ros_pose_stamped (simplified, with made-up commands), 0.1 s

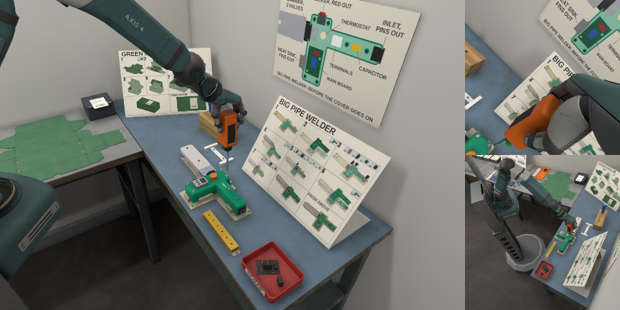R 479 -411 1058, 3 -4 -100, 71 -71 5, 36, tips 15 19 124, 20 70 125, 4 69 126. Base. Camera -263 -524 1520, 79 11 -61, 14 -99 1
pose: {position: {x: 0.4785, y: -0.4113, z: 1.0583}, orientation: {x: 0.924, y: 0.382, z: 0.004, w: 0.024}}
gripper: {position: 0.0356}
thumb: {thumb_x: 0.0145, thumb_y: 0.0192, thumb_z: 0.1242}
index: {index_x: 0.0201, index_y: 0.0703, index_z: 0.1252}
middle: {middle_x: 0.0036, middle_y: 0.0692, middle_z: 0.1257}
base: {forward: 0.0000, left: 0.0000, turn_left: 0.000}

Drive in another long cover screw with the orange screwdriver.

pose: {position: {x: 0.4802, y: -0.4097, z: 1.0601}, orientation: {x: 0.924, y: 0.381, z: 0.007, w: 0.026}}
gripper: {position: 0.0204}
thumb: {thumb_x: 0.0161, thumb_y: 0.0541, thumb_z: 0.1124}
index: {index_x: 0.0201, index_y: 0.0512, index_z: 0.1194}
middle: {middle_x: 0.0041, middle_y: 0.0540, middle_z: 0.1193}
